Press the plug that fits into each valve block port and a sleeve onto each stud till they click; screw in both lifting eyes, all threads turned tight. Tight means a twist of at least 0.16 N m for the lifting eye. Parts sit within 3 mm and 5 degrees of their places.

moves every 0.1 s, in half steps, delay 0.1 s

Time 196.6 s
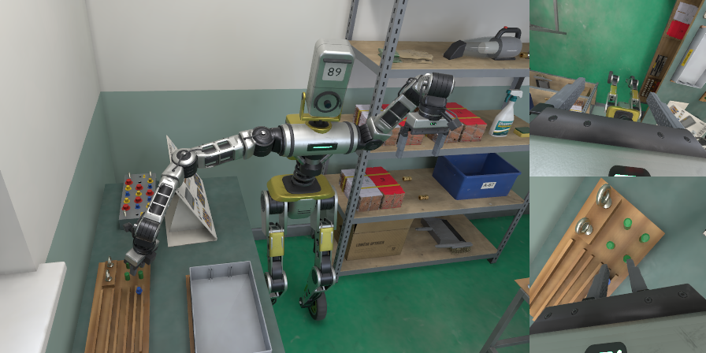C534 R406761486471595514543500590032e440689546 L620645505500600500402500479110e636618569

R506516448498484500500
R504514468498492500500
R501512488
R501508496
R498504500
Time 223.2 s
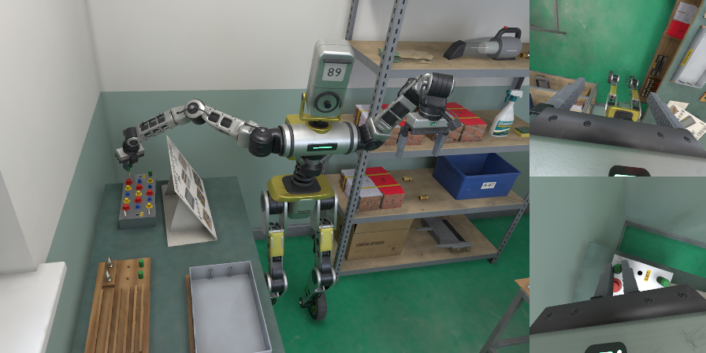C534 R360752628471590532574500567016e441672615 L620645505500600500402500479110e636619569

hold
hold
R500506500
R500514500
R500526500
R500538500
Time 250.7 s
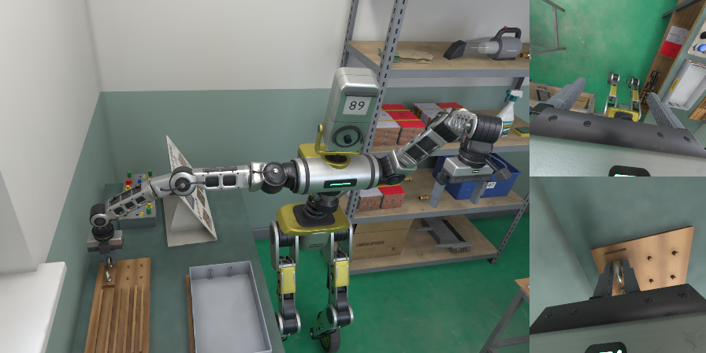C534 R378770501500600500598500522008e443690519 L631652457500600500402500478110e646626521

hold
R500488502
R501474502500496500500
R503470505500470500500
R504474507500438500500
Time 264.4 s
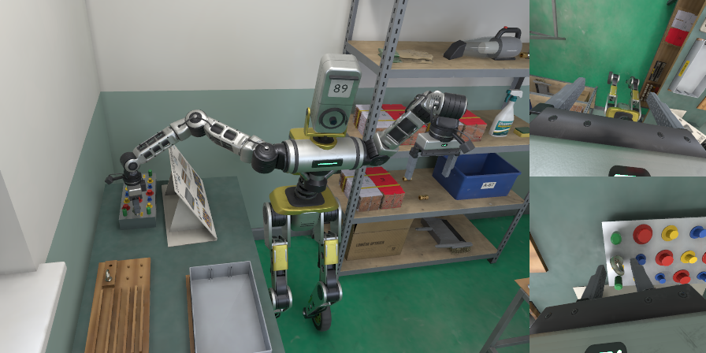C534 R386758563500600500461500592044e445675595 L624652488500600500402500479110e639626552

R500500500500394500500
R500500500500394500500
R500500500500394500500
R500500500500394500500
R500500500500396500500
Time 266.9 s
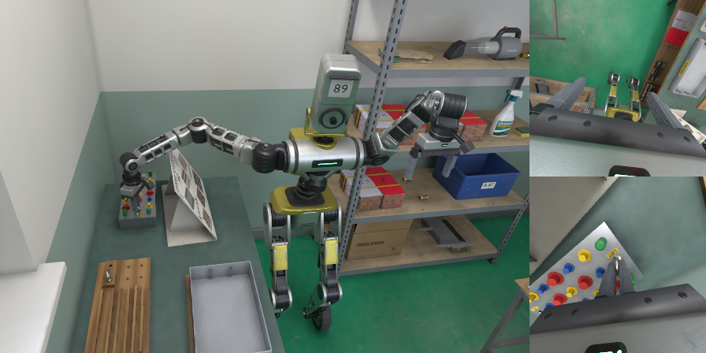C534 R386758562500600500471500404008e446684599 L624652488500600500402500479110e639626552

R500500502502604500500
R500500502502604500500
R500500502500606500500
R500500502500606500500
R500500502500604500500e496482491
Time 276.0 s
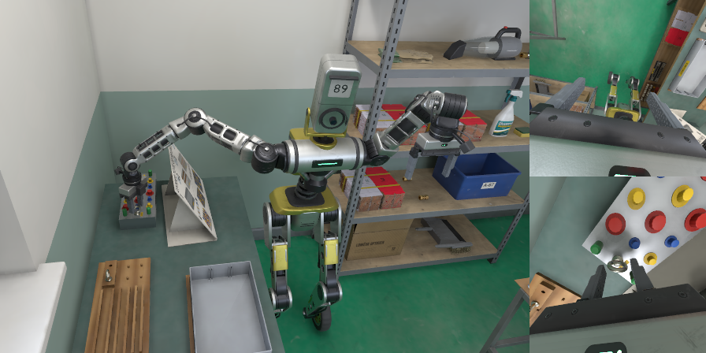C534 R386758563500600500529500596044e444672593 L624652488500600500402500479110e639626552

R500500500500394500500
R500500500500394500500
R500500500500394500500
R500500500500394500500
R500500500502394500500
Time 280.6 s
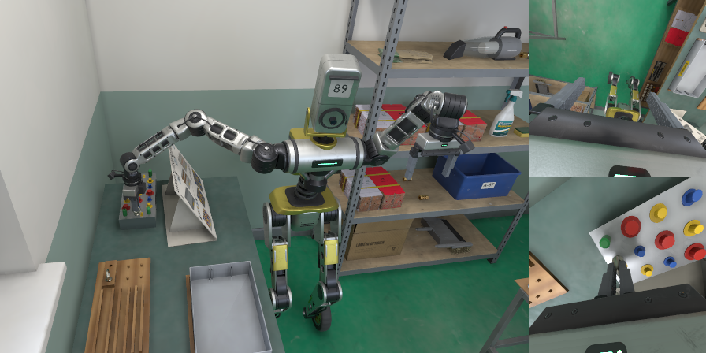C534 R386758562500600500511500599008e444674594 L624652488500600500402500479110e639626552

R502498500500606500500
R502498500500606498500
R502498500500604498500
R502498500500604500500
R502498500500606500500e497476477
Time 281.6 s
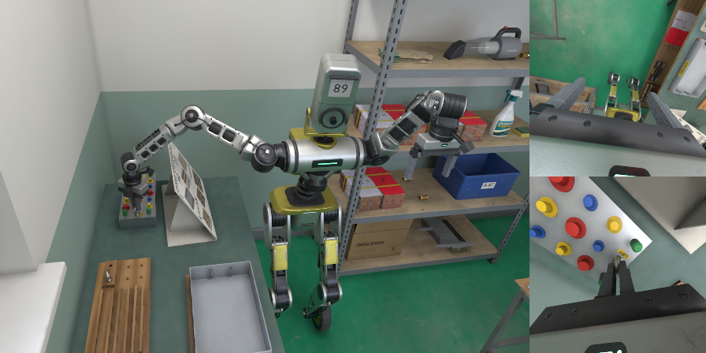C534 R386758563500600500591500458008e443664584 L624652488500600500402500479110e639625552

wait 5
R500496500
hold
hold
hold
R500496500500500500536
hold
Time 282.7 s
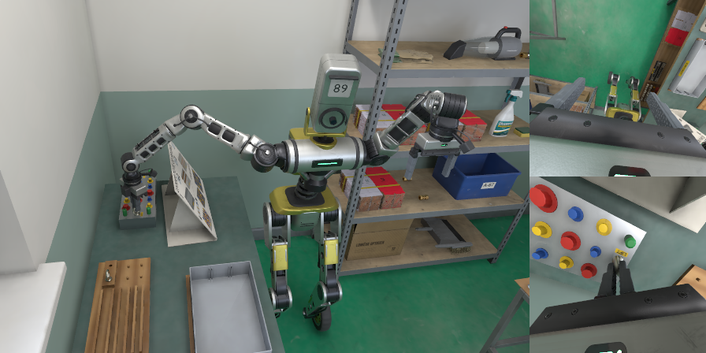C534 R386758563500600500576500435008e443663583 L624652488500600500402500479110e639626552

hold
hold
R500502500500476500500
R500500500500436500500
R500500498500410500500
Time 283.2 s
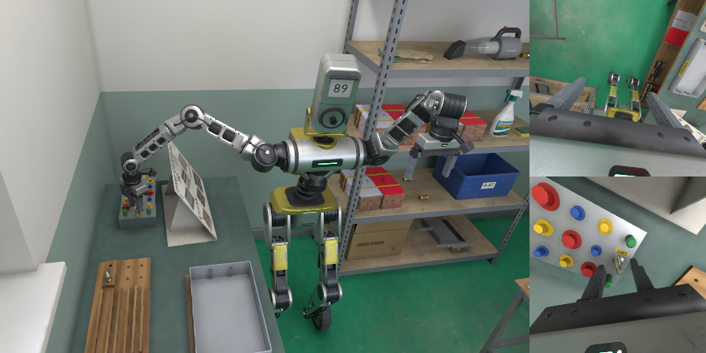C534 R386757563500600500581500441044e443663583 L624652488500600500402500479110e639625552

R500500498500402500500
R500500500500400500500
R500500500500400500500
R500500500500398500500
R500500500500398500500
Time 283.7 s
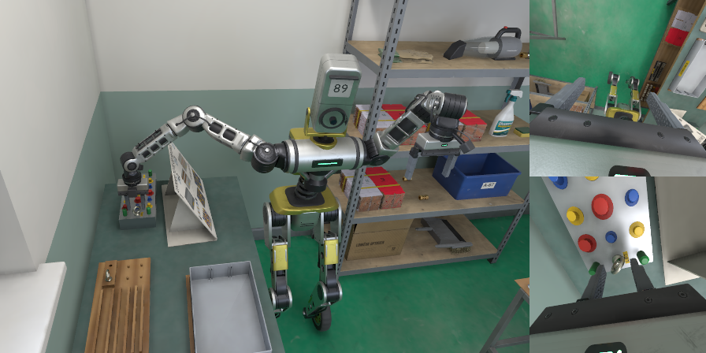C534 R386757562500600500596500527044e444668589 L624652488500600500402500479110e639626552

R500500500500400500500
R500500500500400500500
R500500500500400500500
R500500500500400500500
R500500500500400500500e501510506
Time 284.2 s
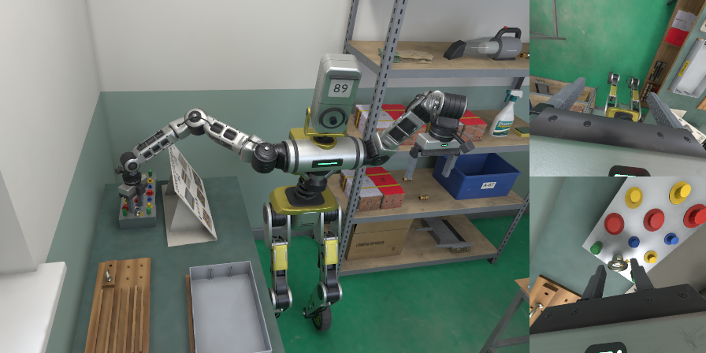C534 R386757562500600500542500591044e444673594 L624652488500600500402500479110e639626552

R500500500500400500500
R500500500502422500500
R500500500500462500500
hold
hold
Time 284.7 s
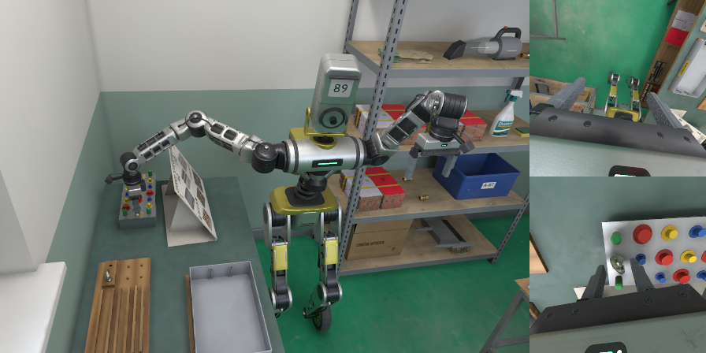C534 R386757562500600500461500592044e445676596 L624652488500600500402500479110e639625552

hold
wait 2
R500502498
hold
R500502500
hold
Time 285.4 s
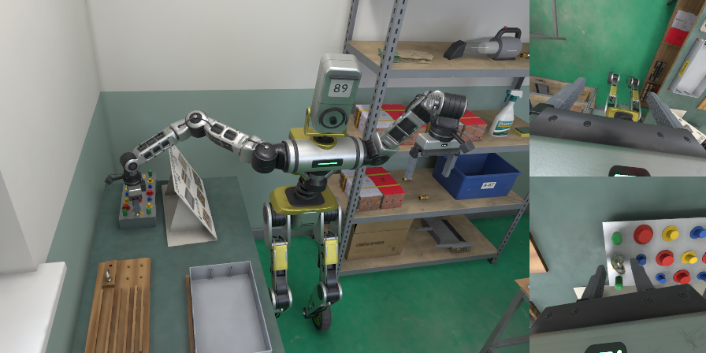C534 R386758562500600500461500592044e445676596 L624652488500600500402500479110e640625552

hold
R500500500500500500460
R500500500500500500460
R500500500500500500471
hold
R500500500500508500500
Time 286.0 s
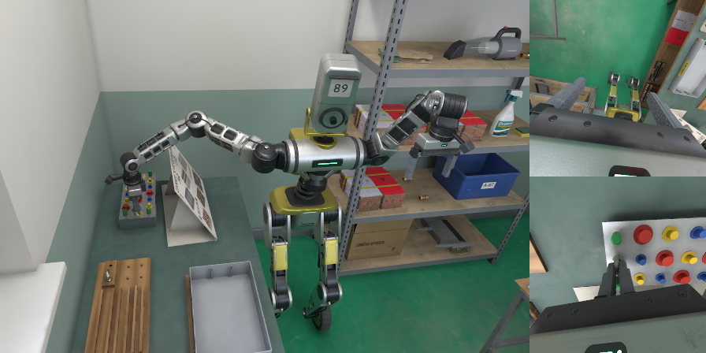C534 R386758562500600500461500592008e445676596 L624652488500600500402500479110e640625552

R500500500500542500500
R500500500500580500500
R500500500500598500500
R500500500500602500500
R500500500500602500500
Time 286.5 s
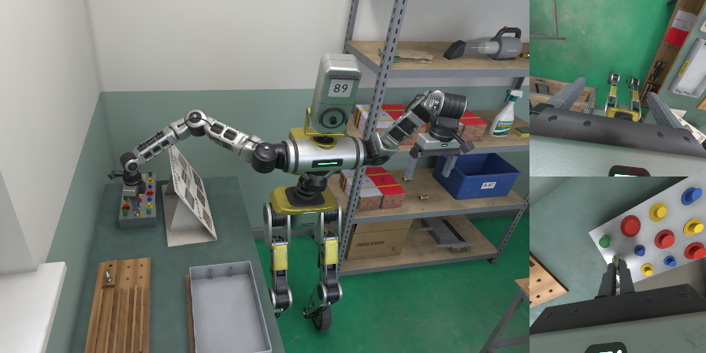C534 R386758562500600500511500599008e444674594 L624652488500600500402500479110e640625552

R500500500500598500500
R500500500500578500500
R500500500500556500500
R500500500500548500500
R500500500500546500500
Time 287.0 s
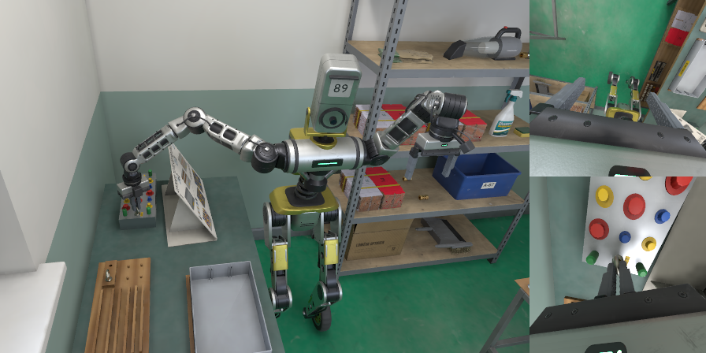C534 R386758562500600500578500562008e444670591 L624652488500600500402500479110e640625552

R500500500500546500500
R500500500500546500500
R500500500500544500500
R500500500500544500500e499486485
R500500500500546500500
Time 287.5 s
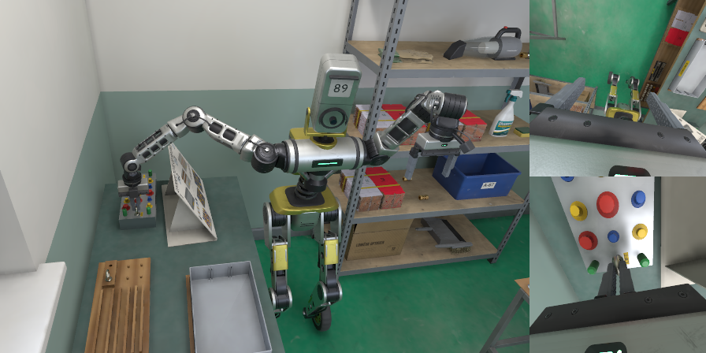C534 R386758562500600500597500523008e444668589 L624652488500600500402500479110e640625552

R500498500500546500500
R500498500500546500500
R500498500500546500500
R500498500500546500500
R500498500500544500500
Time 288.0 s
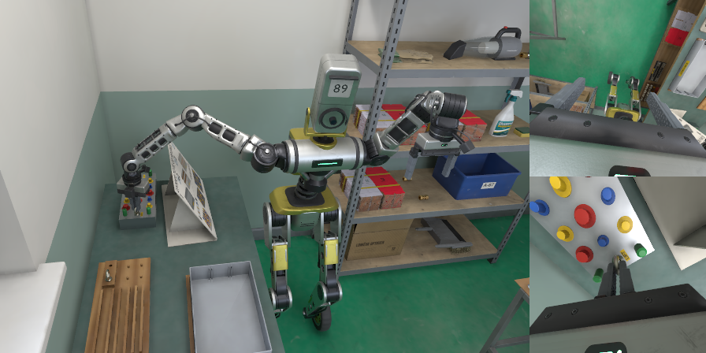C534 R386758562500600500598500480008e443665586 L624652488500600500402500479110e639626552

R500498500500544500500
R500498500500542500500
R500498500500528500500
hold
hold
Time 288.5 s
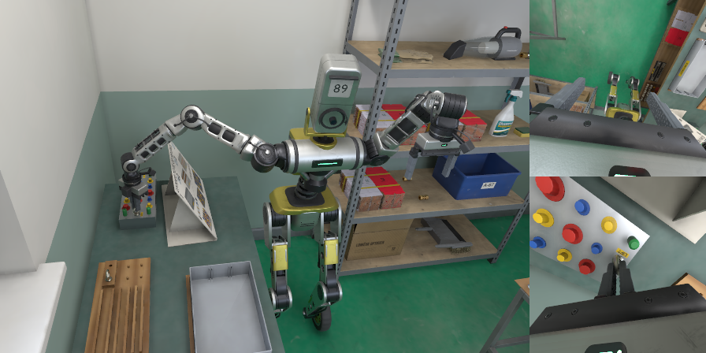C534 R386758562500600500584500445008e443664584 L624652488500600500402500479110e639626552

hold
hold
hold
R500496500
hold
hold
R500496500500500500536
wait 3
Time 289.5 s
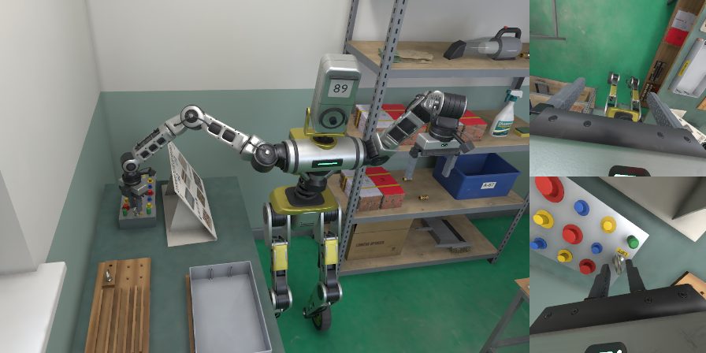C534 R386757562500600500583500445043e443663584 L624652488500600500402500479110e639626552

R502502500500492500500
R502502500500456500500
R500500500500420500500
R500500500500404500500
R500500500500400500500
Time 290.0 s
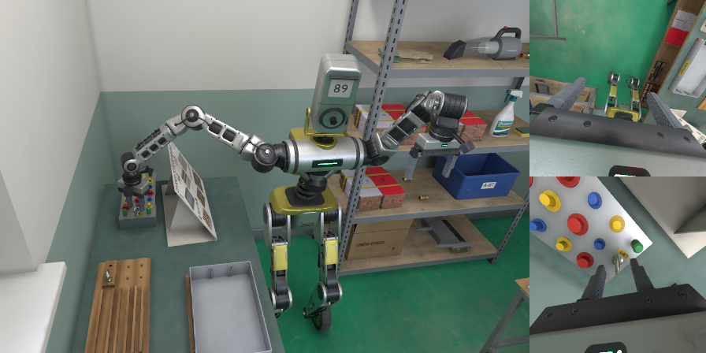C534 R386757562500600500596500474044e443665586 L624652488500600500402500479110e639626552

R500500500500400500500
R500500500500400500500
R500500500500400498500
R500500500500400500500
R500500500500400500500
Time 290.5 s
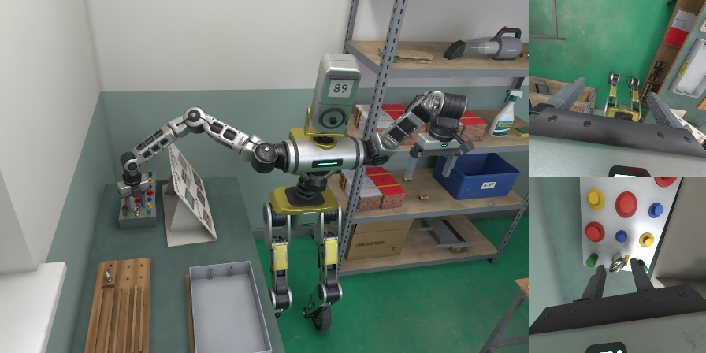C534 R386757563500600500578500563044e444670591 L624652488500600500402500479110e639626552

R500500500500398500500
R500500500500398500500
R500500500500400500500
R500500500500400500500
R500500500500406500500
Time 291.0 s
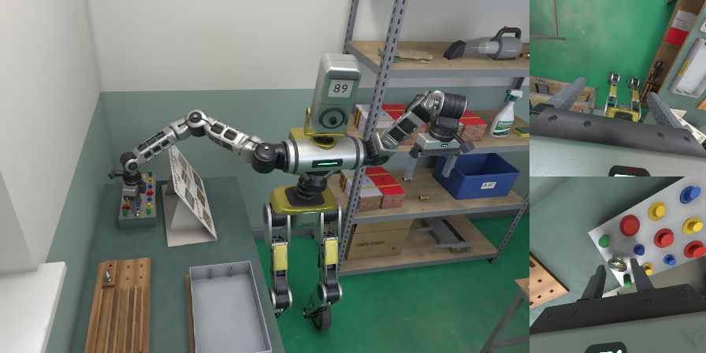C534 R386757563500600500493500600044e445675595 L624652488500600500402500479110e639626552

R500500500500442500500
hold
R500500500500498500500
hold
R500500498500500500460
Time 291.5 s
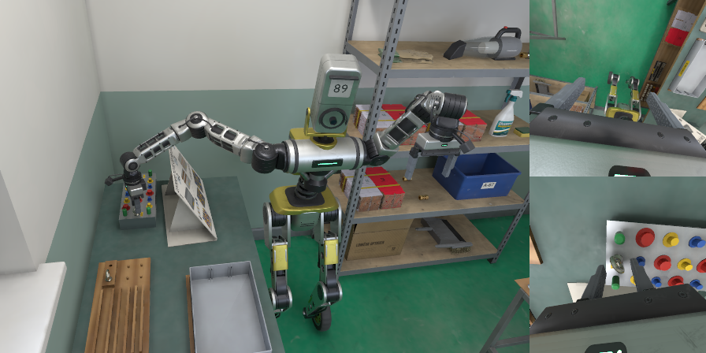C534 R386757563500600500450500587044e445677597 L624652488500600500402500479110e639626552

R500500498500500500460
R500500500500500500474
hold
R500500500500504500500
R500500500500526500500
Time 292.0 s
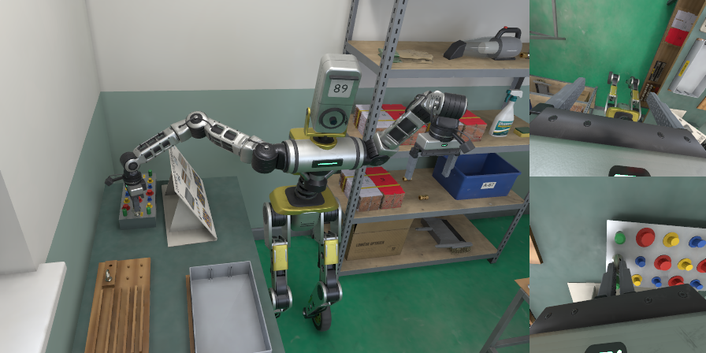C534 R386757563500600500450500587008e445677597 L624652488500600500402500479110e639626552

R500500500500550500500e498486491
R500500500500560500500
R500500500500562500500
R500500500500562500500
R500500500500562500500
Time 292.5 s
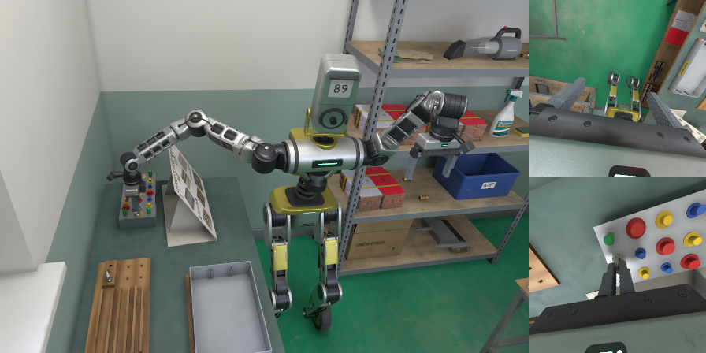C534 R386757562500600500491500600008e445675595 L624652488500600500402500479110e639626552

R500500500500562500500
R500500500500562500500
R500500500500562500500
R500500502500562500500
R500500502500562500500
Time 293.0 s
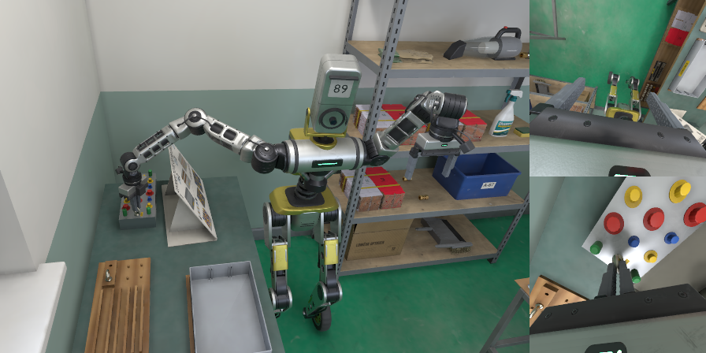C534 R386757562500600500548500588008e444672593 L624652488500600500402500479110e639626552

R500500502500562500500
R500500502500562500500
R500500502500562500500
R500500502500562500500
R500500502500562500500
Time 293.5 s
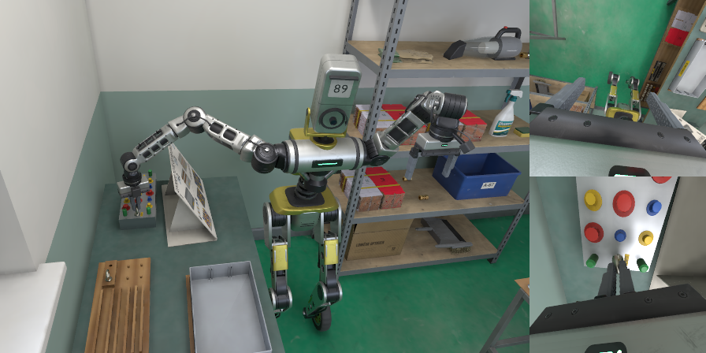C534 R386757562500600500589500546008e444669591 L624652488500600500402500479110e639626552

R500500502500562500500
R500500502500562500500
R500500502500562500500
R501500502500562500500
R501500502500562500500
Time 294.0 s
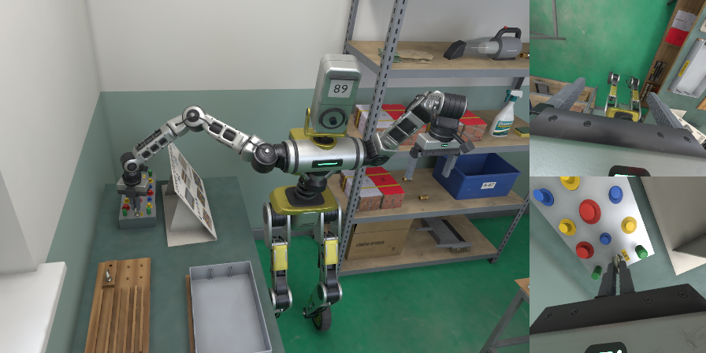C534 R386757562500600500599500489008e444666588 L624652488500600500402500479110e639626552

R501500502500562500500
R501500502500562500500e498486481
R501500502500558498500
R501500502500536498500
R501500502500514500500
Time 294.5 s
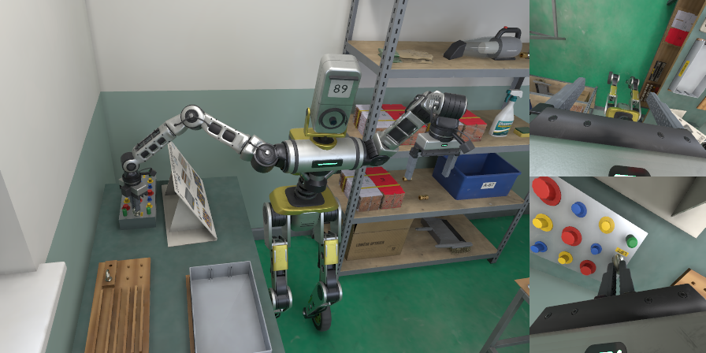C534 R386757562500600500578500437008e443663583 L624652488500600500402500479110e639626552

hold
hold
R501500502500500500536
hold
hold
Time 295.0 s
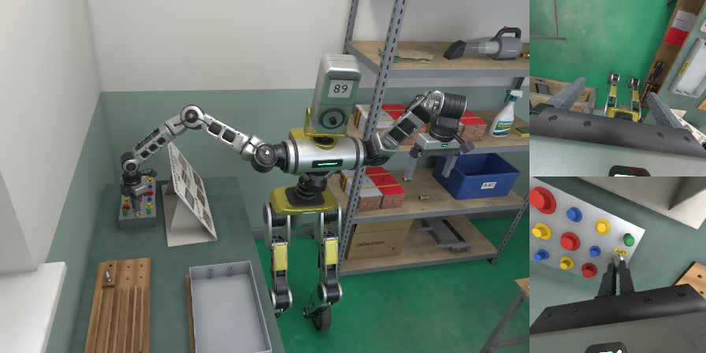C534 R386758562500600500574500433016e443663583 L624652488500600500402500479110e639626552

R500500498
R500500498500494500500
R500500498500456500500
R500500500500416500500
R500500500500398500500
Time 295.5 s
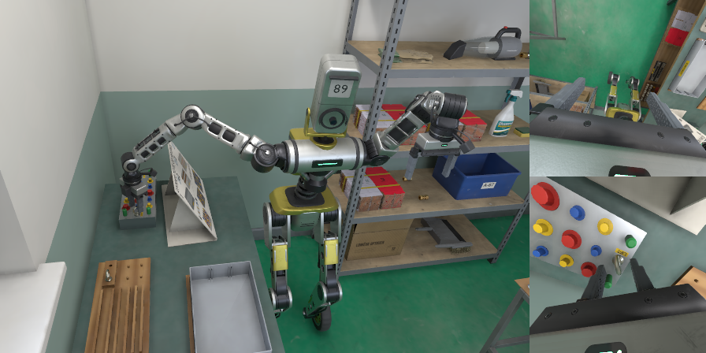C534 R386757562500600500583500444044e443664584 L624652488500600500402500479110e639626552

R500500500500394500500
R500500500500394500500
R500500500500394500500
R500500500500394500500
R500500500500394500500
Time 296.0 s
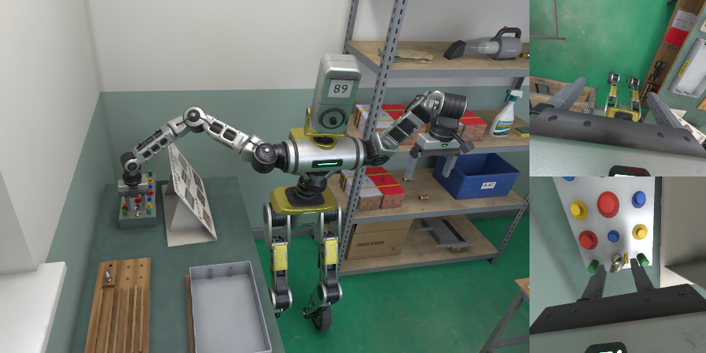C534 R386757562500600500596500529044e444669591 L624652488500600500402500479110e639626552

R500500500500394500500
R500500500500394500500
R500500500500394500500
R500500500502394500500e501510506
R498500500500394500500
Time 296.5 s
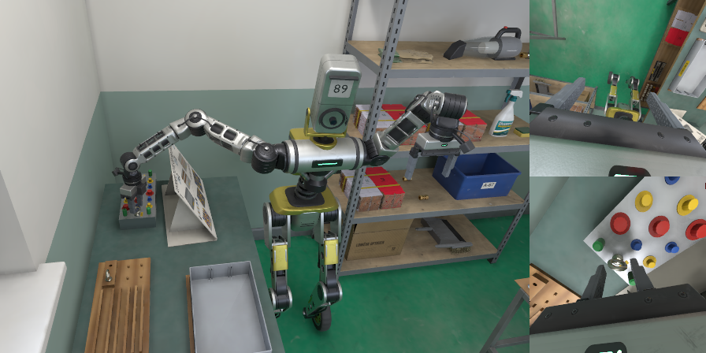C534 R386757563500600500527500596044e445674595 L624652488500600500402500479110e639626552

R500500500500394500500
R500500500500396500500
R500500500500394500500
R500500500500394500500
R500500500500394500500
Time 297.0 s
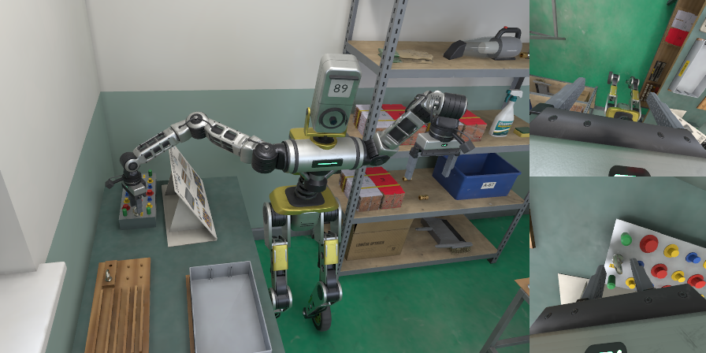C534 R386757562500600500433500575044e445678597 L624652488500600500402500479110e639626552

R500500500500394500500
R500500500500394500500
R500500500502394500500
R500500500500394500500
R500500500500394500500
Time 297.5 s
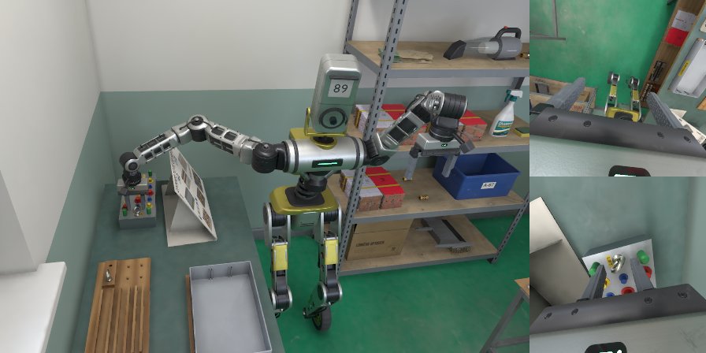C534 R386757562500600500403500474044e445682598 L624652488500600500402500479110e639626552

R500500500500396500500
R500500500500394500500
R500500500500394500500
R500500500500394500500
R500500500500402500500
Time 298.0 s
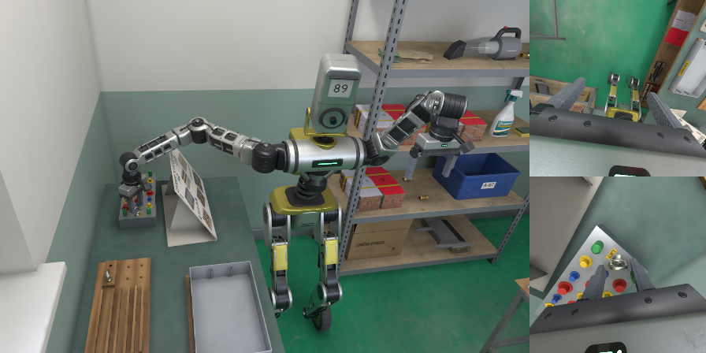C534 R386757563500600500470500405044e446685599 L624652488500600500402500479110e639626552

R500500500500438500500
hold
hold
hold
hold
hold
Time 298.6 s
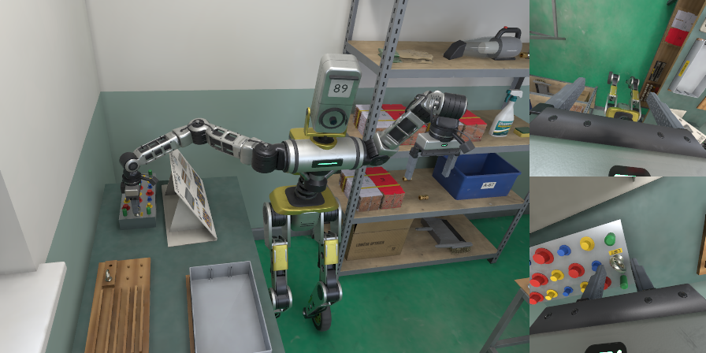C534 R386757563500600500517500401044e446686600 L624652488500600500402500479110e639626552

R500502500
hold
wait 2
R500500500500500500460
R500500500500500500460
R500500500500500500468
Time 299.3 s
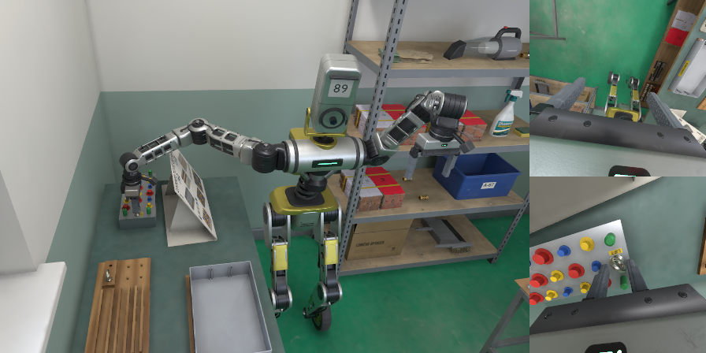C534 R386758562500600500517500401022e446686600 L624652488500600500402500479110e639626552

hold
R500500500500500500500
R500500500500502500500
hold
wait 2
R500500500500506500512
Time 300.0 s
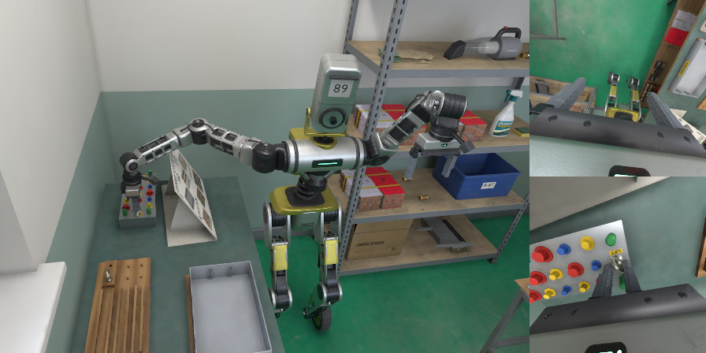C534 R387758562500600500520500402020e446686600 L624652488500600500402500479110e639626552

hold
hold
hold
R500496500
R500486500
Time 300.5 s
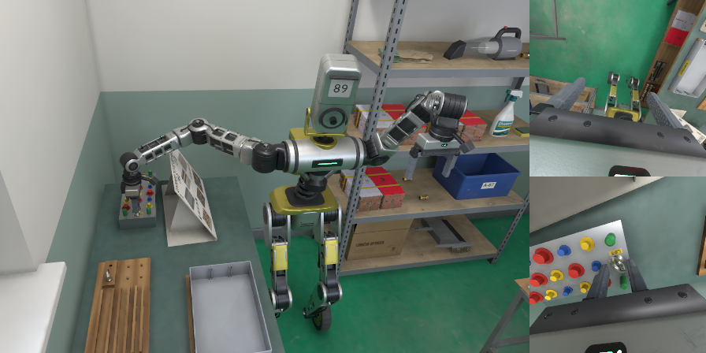C534 R387757563500600500518500402032e446686600 L624652488500600500402500479110e639626552

R500478500500512500500
R499474498500538500500
R498478493500564500500
R496486485500580500500
R495492478500588500500
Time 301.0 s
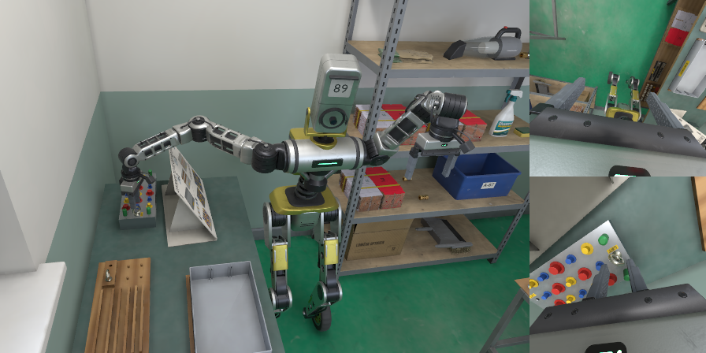C534 R386752561500600500483500401032e446683600 L624652488500600500402500479110e639626552

R494498476500590500500
R494500476500590500500
R494502474500590500500
R492502473500590500500
R492504475500590500500
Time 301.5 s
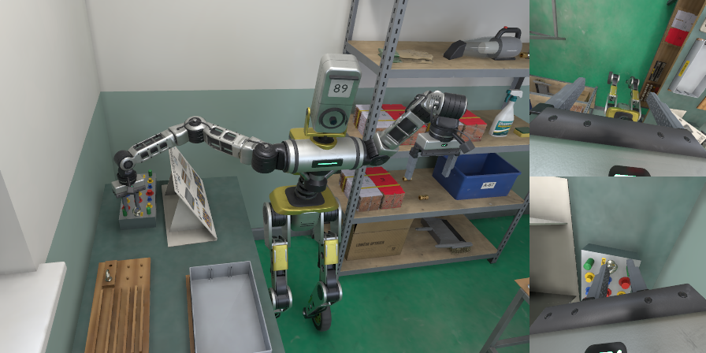C534 R384751555500600500415500448032e443681594 L624652488500600500402500479110e639626552

R494504476500590500500
R494504476500590500500
R494506476500590500500
R494506476500590500500
R494506476500590500500
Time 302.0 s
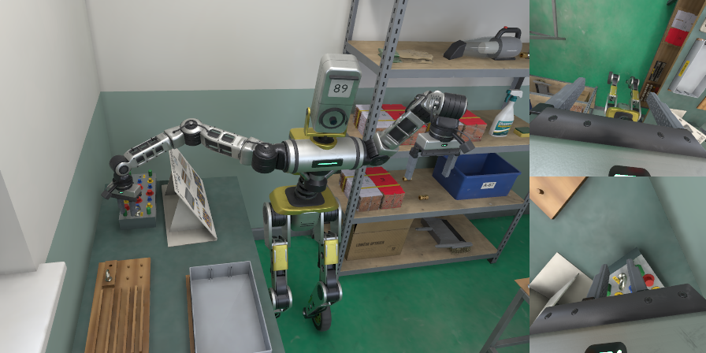C534 R383753548500600500405500530032e440681588 L624652488500600500402500479110e639626552

R494506476500590500500
R494506476500590500500
R494506476500588500500
R494506476500590500500
R494506474500590500500
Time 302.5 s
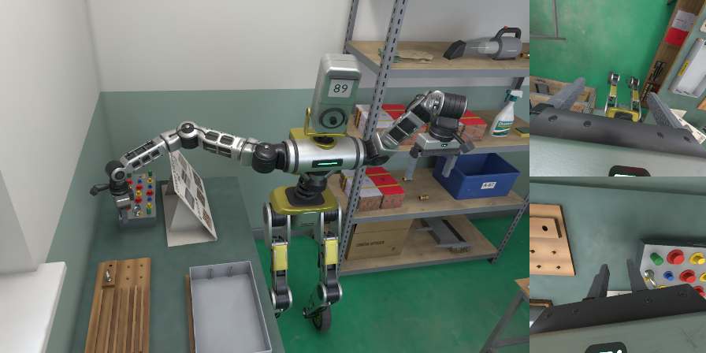C534 R381754541500600500460500591032e438681581 L624652488500600500402500479110e639626552

R494506476500590500500
R493506478500590500500
R494506476500590500500
R492506475500590500500
R494508476500588500500
